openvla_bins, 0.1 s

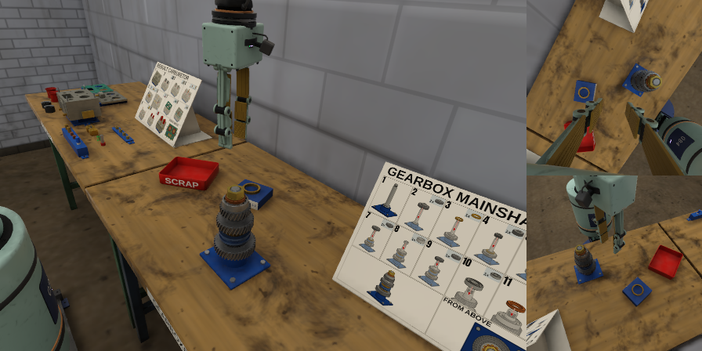R -72 -103 761, -6 86 51, -45 43 -78, 58. Camera 578, 5 -87 -50

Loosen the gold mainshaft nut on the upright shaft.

130 134 118 127 140 135 84
